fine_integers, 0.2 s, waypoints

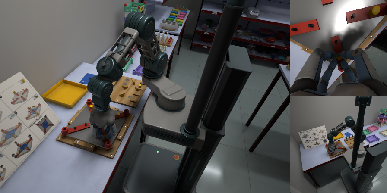R 305 278 61, 0 0 -100, -98 20 0, 22, tips 0 -19 156, 20 0 156, 0 22 157, -20 0 156. Base. Camera 24 777 754, 17 -75 -63, -95 -29 9
30542,27776,6092,19842,-24323,-33,2229,0,-1902,15603,2025,0,15643,0,2227,15662,-1972,0,15644,0,0,0

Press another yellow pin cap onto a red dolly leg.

30148,25587,7891,18693,-25222,-39,2903,0,-2269,15664,2386,0,15654,0,2419,15680,-2437,0,15699,-7,0,6
